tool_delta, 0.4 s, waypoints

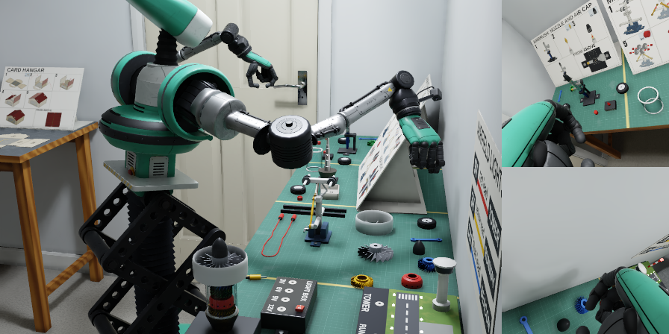R 406 437 1365, -1 100 0, 38 0 -92, 10, tips 17 29 106, 17 65 108, 6 43 74, -10 40 66, -22 39 60. L 33 349 2082, 1 100 0, -97 1 -24, 10, tips 17 -29 106, 18 -65 108, 6 -43 74, -10 -40 66, -22 -39 60. Base. Camera 617, -1 29 96, 100 2 0

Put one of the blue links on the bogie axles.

R516504653499500505499t500500500i500500499m500500501r500500500l501500500 L500500500500500500501t500500500i500500500m500500500r500500500l500500500 B500500500
